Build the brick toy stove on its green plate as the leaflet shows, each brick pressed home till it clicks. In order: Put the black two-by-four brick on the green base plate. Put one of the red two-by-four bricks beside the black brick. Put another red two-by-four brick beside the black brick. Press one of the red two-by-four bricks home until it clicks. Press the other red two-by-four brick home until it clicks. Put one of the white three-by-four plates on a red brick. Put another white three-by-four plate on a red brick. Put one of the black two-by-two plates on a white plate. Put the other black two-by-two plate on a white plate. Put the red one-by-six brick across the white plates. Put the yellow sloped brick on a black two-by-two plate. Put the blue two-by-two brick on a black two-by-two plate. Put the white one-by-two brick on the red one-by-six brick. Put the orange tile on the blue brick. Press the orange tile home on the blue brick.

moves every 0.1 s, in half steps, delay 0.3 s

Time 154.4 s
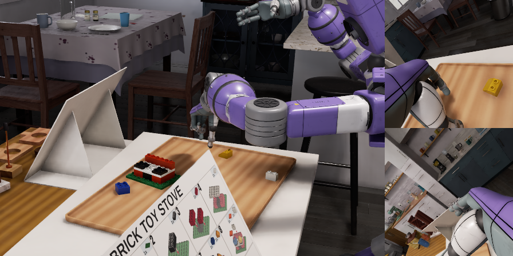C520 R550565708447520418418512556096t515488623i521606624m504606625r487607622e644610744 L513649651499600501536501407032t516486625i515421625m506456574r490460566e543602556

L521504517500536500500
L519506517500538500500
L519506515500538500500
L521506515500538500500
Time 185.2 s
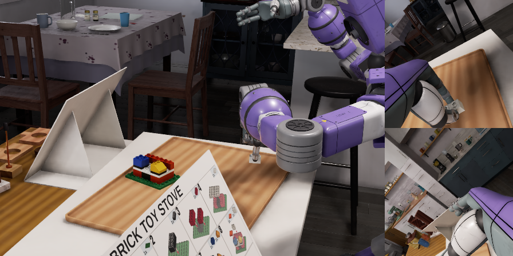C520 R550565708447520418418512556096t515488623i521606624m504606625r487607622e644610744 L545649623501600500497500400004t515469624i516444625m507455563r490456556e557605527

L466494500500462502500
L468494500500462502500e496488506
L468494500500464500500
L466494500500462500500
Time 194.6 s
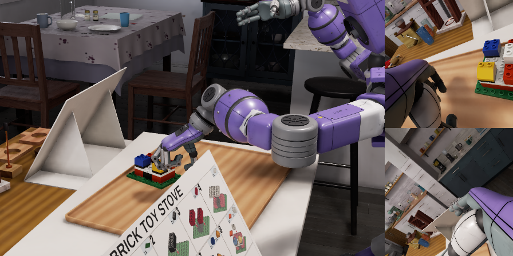C520 R549565708447520418418512556096t515488623i521606624m504606625r487607622e644610744 L492651591500600501599500511026t516482607i516425607m507457574r490460566e556603527

L521520449500536500500
L521520451500536500500
L521524449500538500500
L521526451500536500500
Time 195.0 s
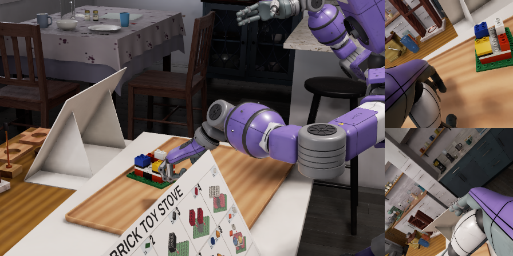C520 R550565708447520418418512556096t515488623i521606624m504606625r487607622e644610744 L497655580500600500598500482026t516482607i516425607m506457574r490460566e567603515

L516530457500530500500
L512530467500524500500
L507526482500514500500
L502518494
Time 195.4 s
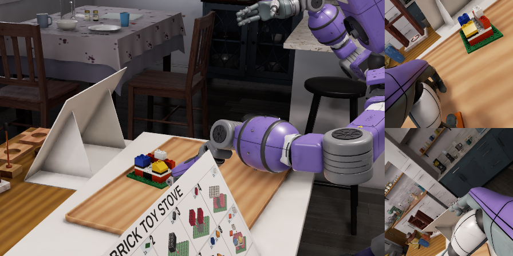C520 R550565708447520418418512556096t515488623i521606624m504606625r487607622e644610744 L501660569500600500590500456026t516482607i516425607m506457574r490460566e578602507

L502510500
hold
hold
hold
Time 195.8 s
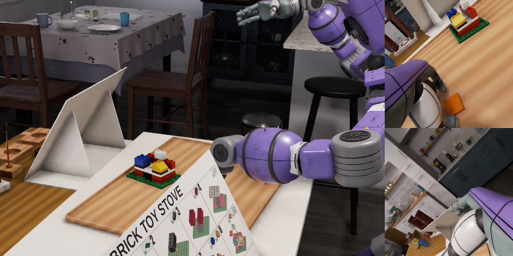C520 R550565708447520418418512556096t515488623i521606624m504606625r487607622e644610744 L503666564500600500584500446026t516482607i516425607m506457574r490460566e581602505

L500504502500500498500
L500508502
L500512500
L500510500
L500508500
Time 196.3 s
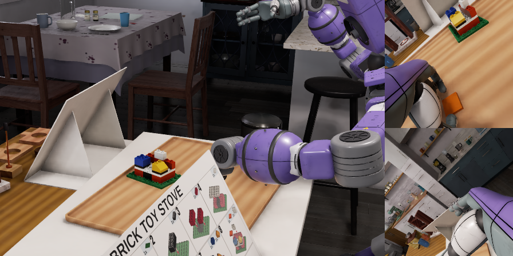C520 R550565708447520418418512556096t515488623i521606624m504606625r487607622e644610744 L503666564500600500584500446026t516482607i516425607m506457574r490460566e580603505

hold
hold
Lt501497499i500502500
Lt501495499i500505500
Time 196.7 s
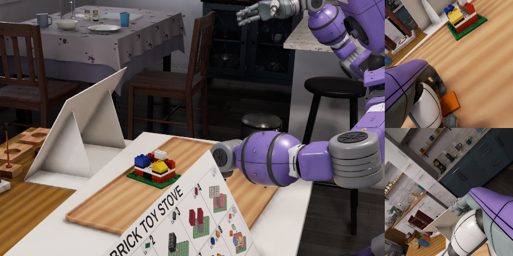C520 R550565708447521418418512556096t515488623i521606624m504606625r487607622e644610744 L503669564501600500584500446026t516482607i516425607m506457574r490460566e580603506

hold
Lt500497500i500505500
Li500504500
Li500504500
Lt501497500i501505500
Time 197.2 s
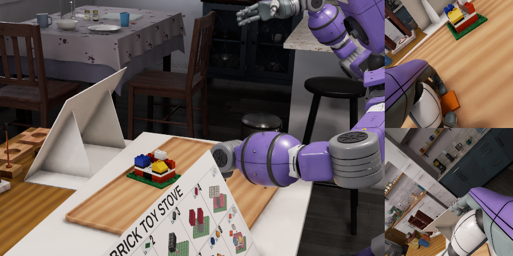C520 R550565708447520418418512556096t515488623i521606624m504606625r487607622e644610744 L503669564501600500584500446020t517478606i517429607m506457574r490460566e580603506

Lt500501500i500501500
Lt500497499i500503499m500500499r500500499
Lt500493498i501506497m501500497r500500497
Lt501490497i502509496
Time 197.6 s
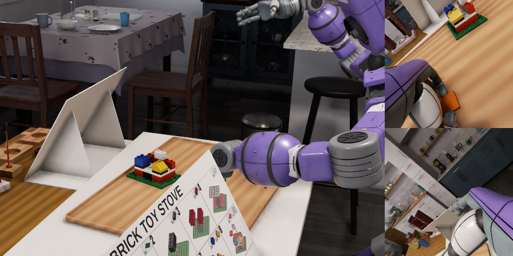C520 R550565708447520418418512556096t515488623i521606624m504606625r487607622e644610744 L503669564501600500584500446016t517476606i517433608m506457574r490460566e580603506

Lm500500497r500500497
Lt501490497i502511496m500500497r500500497
Lm500500497
Lm500500497r500499497
Lm500500497r500499497
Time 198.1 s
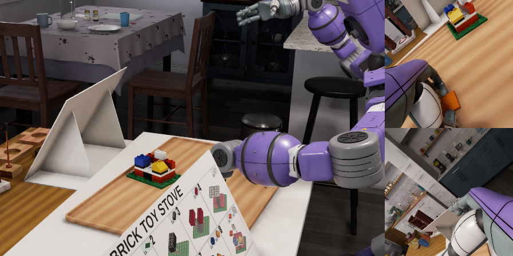C520 R550565708447520418418512556096t515488623i521606624m504606625r487607622e644610744 L503669564501600500584500446015t517475606i518433608m507457571r490460563e580603506

hold
L500498500t501490496m500500497r500499498
L500490500
L500478500
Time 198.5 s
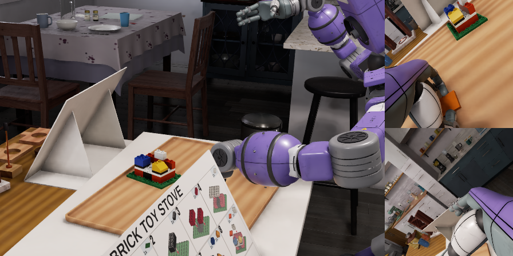C520 R550565708447520418418512556096t515488623i521606624m504606625r487607622e644610744 L503668564501600500584500446015t517475607i518433608m506457567r490459559e580603506

L500470500m500499498r500499499
L498470502
L500478502
L500488500
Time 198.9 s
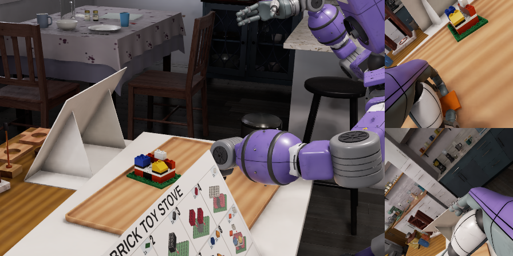C520 R549565708447521418418512556096t515488623i521606624m504606625r487607622e644610744 L503666564501600500584499446015t517475607i518433608m506457564r490458557e580603505

hold
hold
L500500500
L500498502
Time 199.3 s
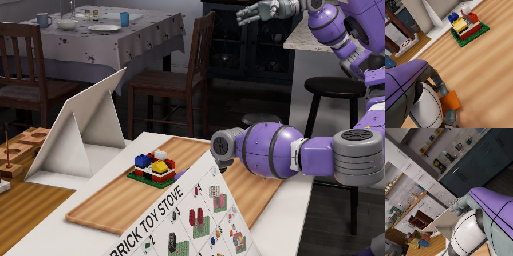C520 R550565708447520418418512556096t515488623i521606624m504606625r487607622e644610744 L503661564501600500584500446016t517475607i518433608m506456563r490457556e581602505

L496492508500496500500
L491484514500490500500
L485480525500482500500
L478482533500474500500e467498520
L474484541500468500500
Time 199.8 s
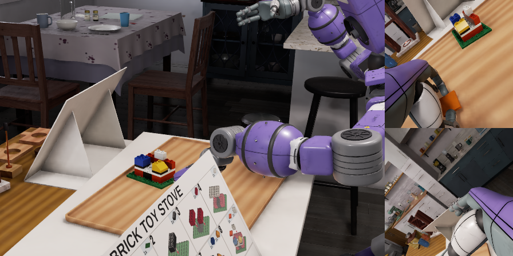C520 R550565708447520418418512556096t515488623i521606624m504606625r487607622e644610744 L503660565501600500585500448016t517475607i518433608m506456563r490457556e580602505

L471484546500464500500
L469486548500462500500
L469486546500464500500
L469488548500462500500
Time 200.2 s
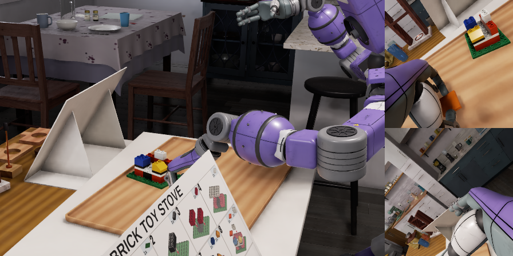C520 R550565708447521418418512556096t515488623i521606624m504606625r487607622e644610744 L498656573501600501594499467016t517475607i518433608m506456563r490457556e574602509

L471490548502462500500
L471490548502464500500e451498557
L469492548500464500500e450494563
L469492548500464500500
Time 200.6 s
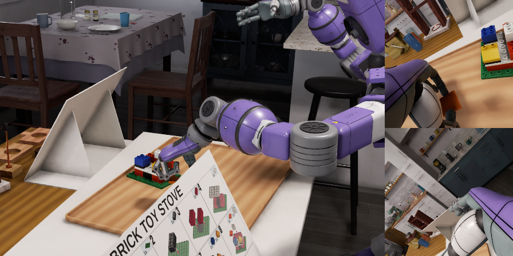C520 R550565708447521418418512556096t515488623i521606624m504606625r487607622e644610744 L491653584501600502600499495016t517475607i518433608m506456563r490457556e562603520

L471492550500464500500
L471492550500462502500
L471494548500462502500
L469494548500464500500
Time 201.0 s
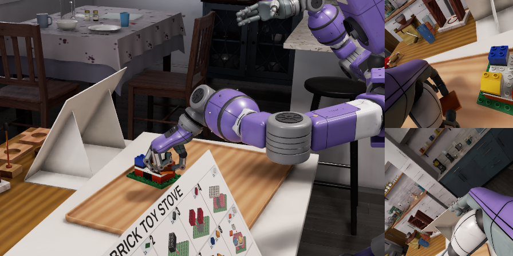C520 R549565708447521418418512556096t515488623i521606624m504606625r487607622e644610744 L484651594501600503597498522016t517475607i518433608m506456563r490457556e552603533

L469494548500464500500
L471496548500464502500
L471498548500464502500
L469498550500462502500
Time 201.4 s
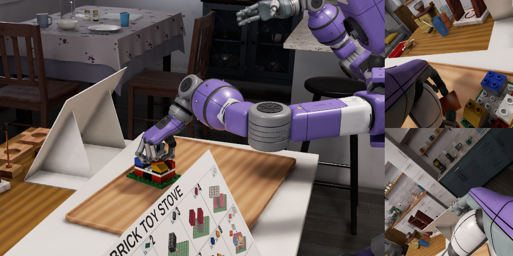C520 R550565708447521418418512556096t515488623i521606624m504606625r487607622e644610744 L477650605500600504587498549016t517475607i518433608m506456563r490457556e544603551

L471498548500464502500
L476502541500470502500
L482508529500478502500
L489512513500488502500
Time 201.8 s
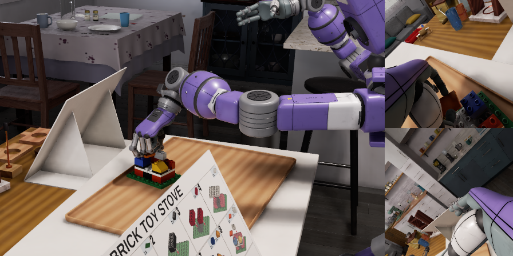C520 R549565708447521418418512556096t515488623i521606624m504606625r487607622e644610744 L471649616498600504570499572016t517475607i518433608m506456563r490457556e541603573

L496514504
L498510498
hold
hold
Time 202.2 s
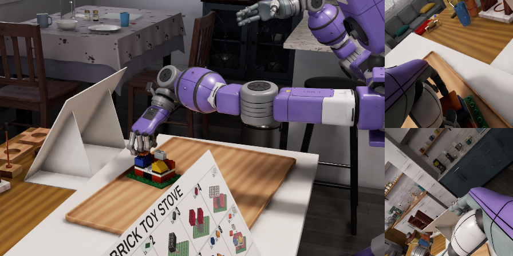C520 R550565708447521418418512556096t515488623i521606624m504606625r487607622e644610744 L468651622497600503559499581016t517475607i518433608m506456563r490457556e543602592

hold
L502502500
hold
L502504500
L500506500
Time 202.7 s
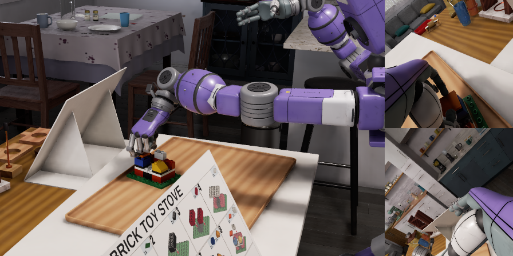C520 R550565708447520418418512556096t515488623i521606624m504606625r487607622e644610744 L468652622497600503559499580016t517475607i518433608m506456563r490457556e543603592

L500506500
L500506500
hold
hold
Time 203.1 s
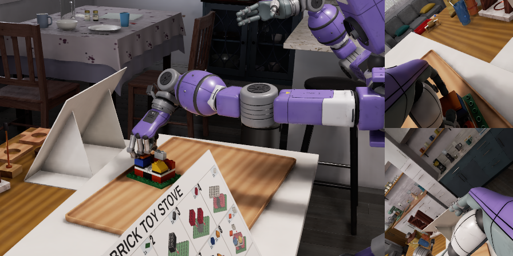C520 R550565708447520418418512556096t515488623i521606624m504606625r487607622e644610744 L468653622497600503559499580016t517475607i518433608m506456563r490457556e543603591

hold
L500508500
L502514500
L502518500
L502520500
